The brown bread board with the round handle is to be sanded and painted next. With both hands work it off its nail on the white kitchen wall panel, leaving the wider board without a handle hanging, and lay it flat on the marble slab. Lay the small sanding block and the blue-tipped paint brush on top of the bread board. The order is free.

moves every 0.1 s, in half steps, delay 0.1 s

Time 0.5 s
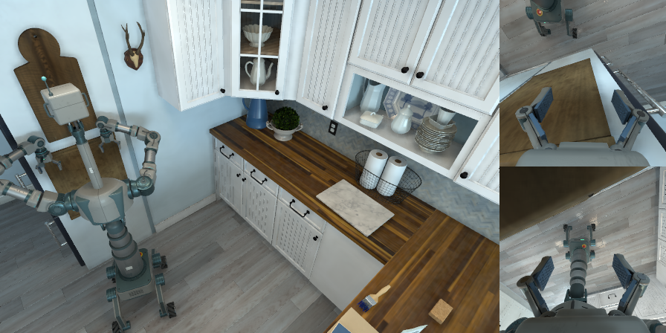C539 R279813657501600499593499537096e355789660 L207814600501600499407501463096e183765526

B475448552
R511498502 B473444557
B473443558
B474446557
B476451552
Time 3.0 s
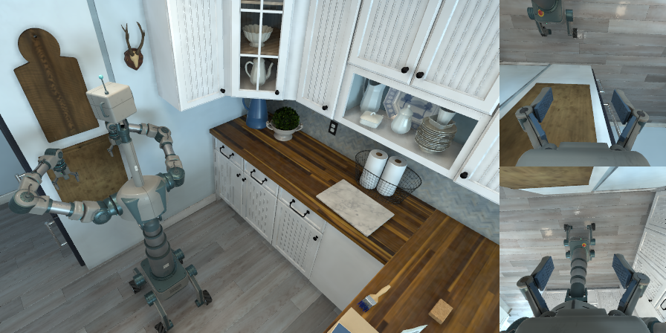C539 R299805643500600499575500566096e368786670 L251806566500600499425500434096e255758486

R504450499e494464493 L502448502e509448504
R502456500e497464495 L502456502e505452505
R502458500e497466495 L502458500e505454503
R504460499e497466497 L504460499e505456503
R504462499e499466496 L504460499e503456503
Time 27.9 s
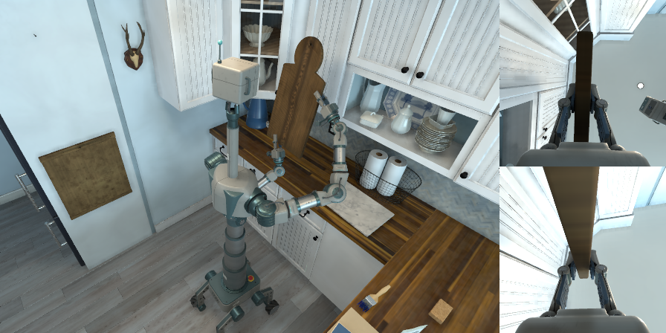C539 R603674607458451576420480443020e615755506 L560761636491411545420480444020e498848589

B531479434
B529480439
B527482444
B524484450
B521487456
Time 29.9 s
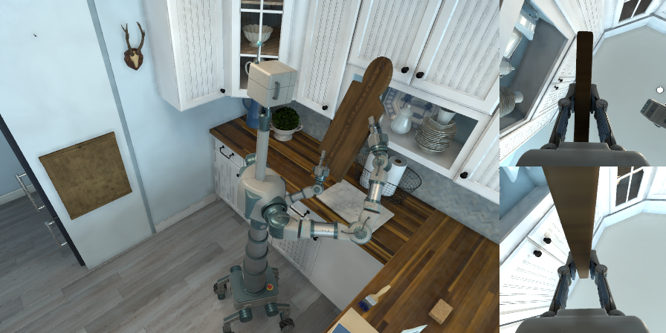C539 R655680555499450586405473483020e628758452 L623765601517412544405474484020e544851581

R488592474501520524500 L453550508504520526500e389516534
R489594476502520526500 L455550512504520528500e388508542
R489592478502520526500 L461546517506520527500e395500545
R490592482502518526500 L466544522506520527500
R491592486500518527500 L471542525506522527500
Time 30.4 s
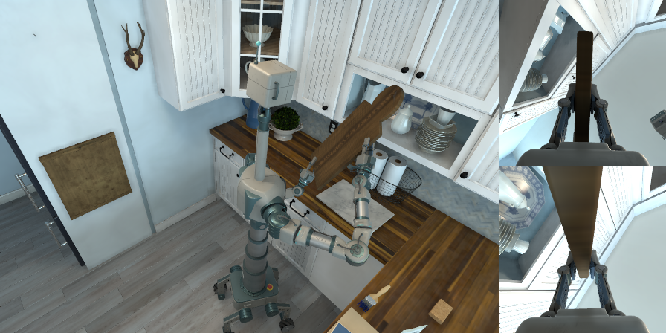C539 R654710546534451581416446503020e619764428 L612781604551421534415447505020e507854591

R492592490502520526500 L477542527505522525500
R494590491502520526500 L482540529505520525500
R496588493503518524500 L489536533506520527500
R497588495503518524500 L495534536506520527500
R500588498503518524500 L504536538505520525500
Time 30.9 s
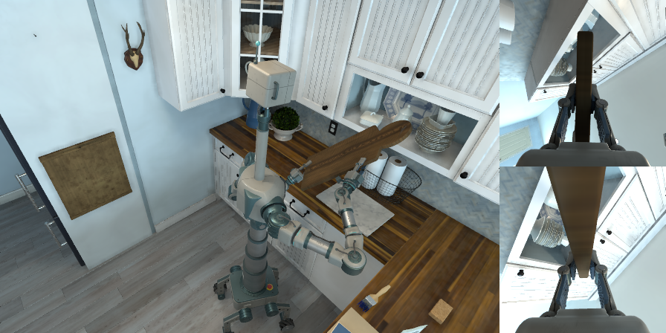C539 R654735542561463570434427517020e618769425 L607793610575437519434427519020e489848604

R500586502503518524500 L509534541505520525500
R503584503503518524500 L516532544505522525500
R505584505503518524500e514542538 L522530544507522525500e501432618
R508582509503518524500e514544544 L530532545507522525500
R510582510503518524500e512544546 L539530547507522525500
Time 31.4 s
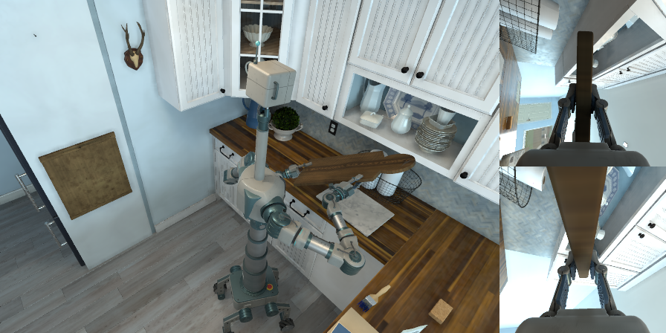C539 R656762541583482553463411527020e622781434 L611806620592460499462412529020e481834628

R511580514505518523500e511544551 L545530548507522525500
R514580515505518523500e509542551 L551528548507522523500
R516580517505518523500e505544552 L557528547507522523500
R516578517505518525500e501544553 L561526546507522525500e592396576
R514568517505516522500e501538551 L558520543507520521500e583436543
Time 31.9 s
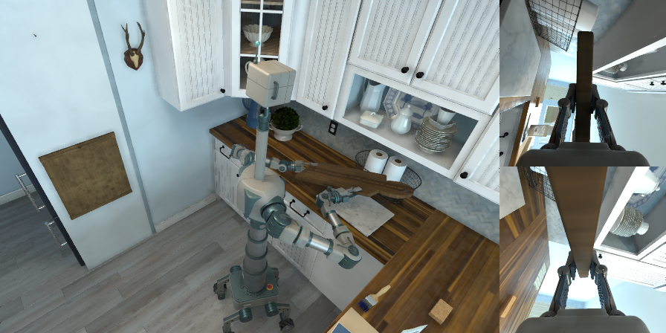C539 R660787544594505533495405530020e625792448 L624818633596486476494405532020e495804660

R512558518506514517500e500532545 L554518540506516517500e572474521
R512552518505512515500e497528544 L555518537505514515500e569500508
R512552518504514518500e496528546 L559520538504514518500e576510502
R512548518503512516500e495526542 L559520534503512516500
R509532514504508509500e497518531 L545512527502508510500
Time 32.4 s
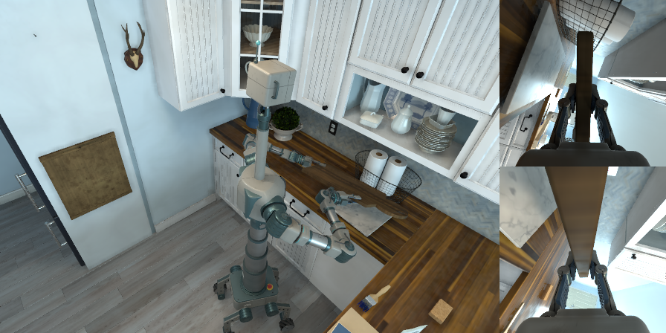C539 R665807549595527515523406526020e624802461 L640828644590510457523407527020e515792667

R506514507503504503500e498508519 L528500514503502503500
R498496500 L509492504
hold
hold
hold
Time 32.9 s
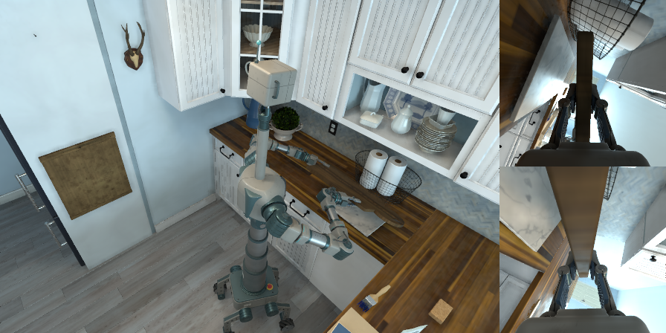C539 R667814551593535510532408523020e623805466 L647832648586518452532408524020e524792667

R498500500501496494500 L502500502501496494500
R496518501502496491500 L503516503502496491500
R496542501504498491500 L503536505502496491500
R494558501504498491500 L506548507504498491500
R496558501504498491500 L505548505504498491500
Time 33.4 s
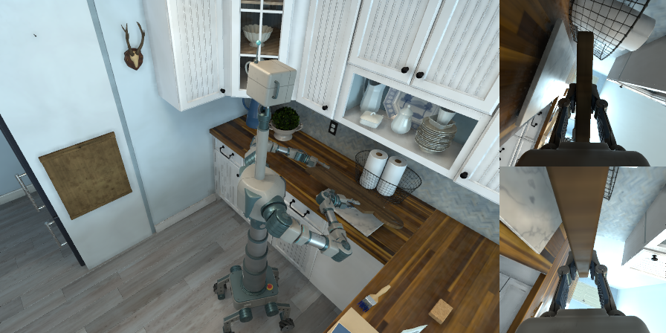C539 R667820551594532510530407522020e622808465 L647837649586516452530407522020e526797665

R496548499504498491500 L505540503502496491500
R496534499502498491500e493514504 L500530502503496493500
R495524497 L498520500
R495514497 L496516499501494494500
R495512497 L498518498501494494530
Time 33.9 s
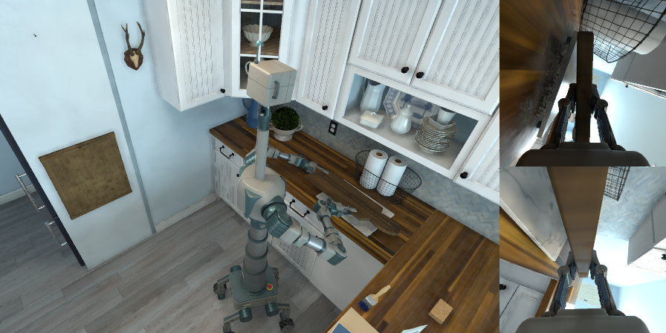C539 R667835552595528510526405518020e618815465 L649849650586515451527406519020e531805661

R497506497 L498510498
hold
R502492498
R500490498502500498500
hold
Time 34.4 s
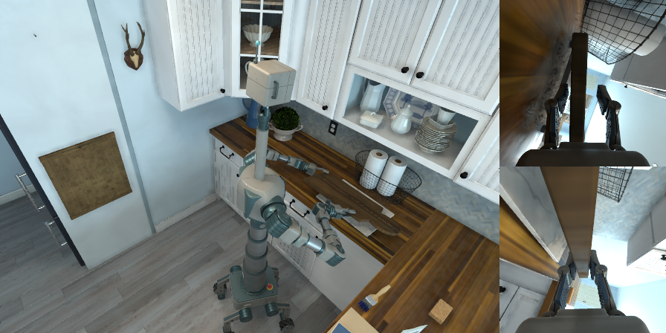C539 R666838552596527511524405519020e617816465 L649852650587512453524405519050e531808660

R500490498 L495496497
L484496503
L470494511
L449490521
R498492498 L435488530
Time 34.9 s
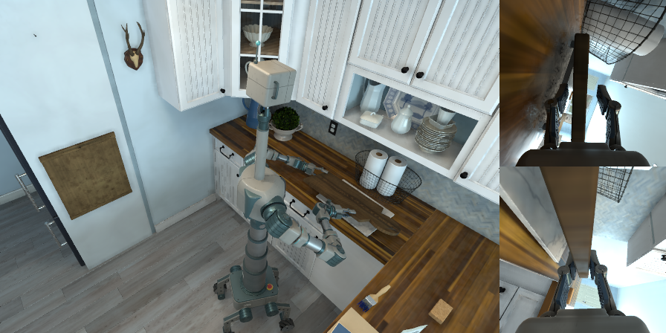C539 R667838552596527512524405519020e617816465 L646852652587512453524405519050e529808661

R496498499 L427484530
R495506497505500493500 L427480522
R490526494510500488500 L434466498
R488542492513500483500 L444452475
R486550491514502481500 L449446464500502500500
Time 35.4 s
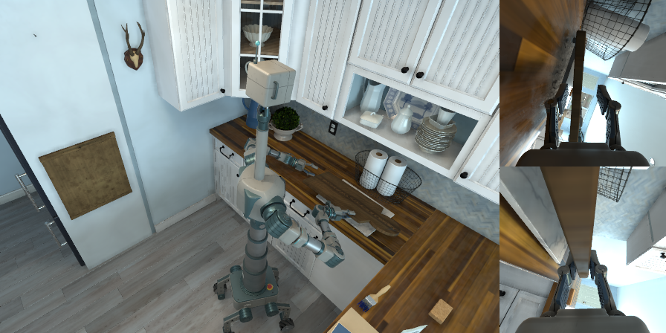C539 R666841551597522513520403516020e615818464 L629848658588513453524405520050e514798665

R488548490513500483500e478528511 L453446463
R488538492509500486500e484520512 L458454468
R490528494508500488500e488516513 L466462475
R493520495505500493500 L473470479
R495512495503500495500 L478474482
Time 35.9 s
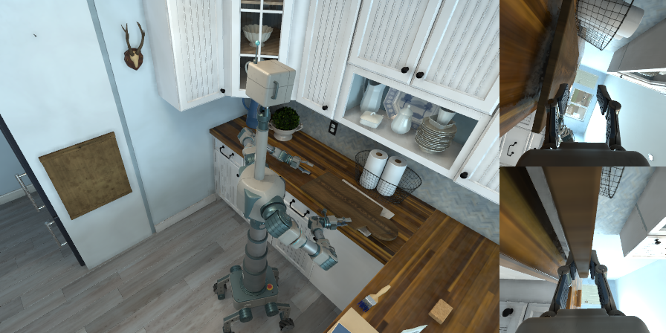C539 R664854550599505513505400503020e609826465 L617836650588513453525405520050e505781669

L485484487
R497498497500500498500 L492490493
R497494497
hold
hold
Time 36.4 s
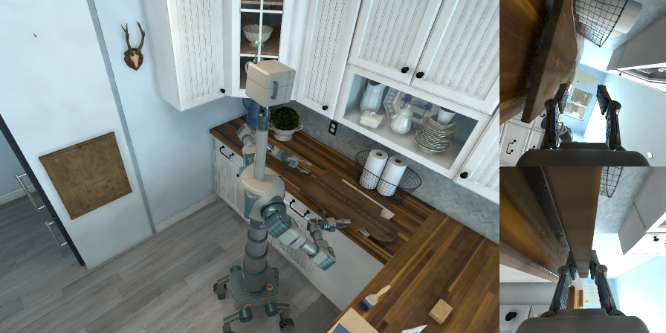C539 R664857549599502513502400501020e608827466 L615833648587513453524405520050e504776669

hold
hold
L497496495
hold
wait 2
R497500497500500498500
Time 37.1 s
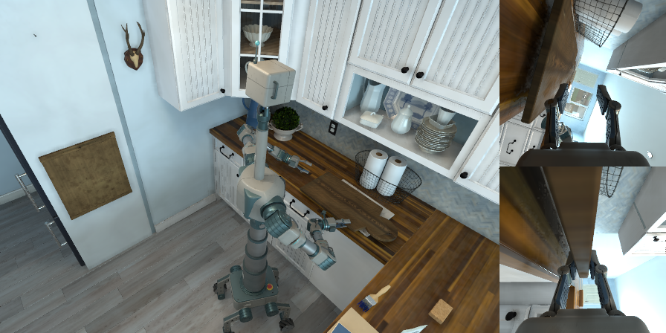C539 R663857549599503513502400501020e608827466 L615833648587513453524405520050e504776669

R497506497501500496517
R497504497501500496500
hold
hold
R495500497
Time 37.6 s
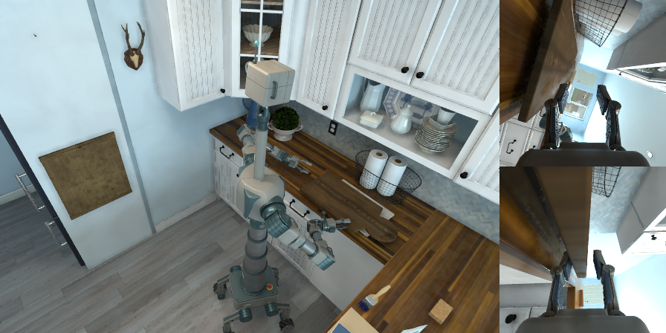C539 R663858549599500513500400500037e608828467 L615833648587512453524405520050e504776669

R485500495
R467500491
R442498486 L497494497
R423496486500498500470
R421496495497492505500e490508484
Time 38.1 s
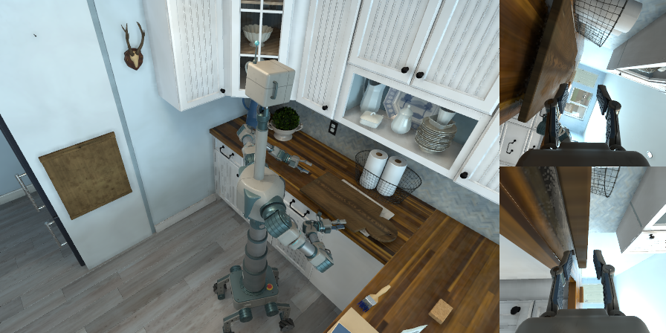C539 R654858548599501514501400501037e606830465 L615833648587512453524405520050e504776669

R432494507494484511500e501498484
R451490521493476516500e509488484
R469490529490472519500e517480484
R477490534490470521500e522474487
R479490533490470521500
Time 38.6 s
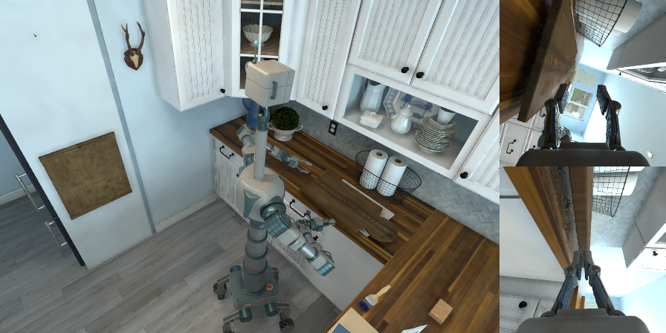C539 R640857552594515532513401509004e606829459 L615833648587512453524405520050e504776669

R482490529492474518500
R489492525493480514500
R507494523495488507500
R522496524
R529496522
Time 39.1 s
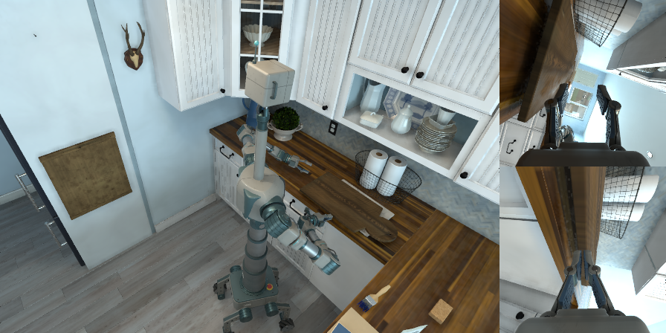C539 R639856560584528546522404518004e611823458 L615833648587512453524405520050e504776669

R529494522
R529496520
R533496521e512488526
R540496524
R540496526
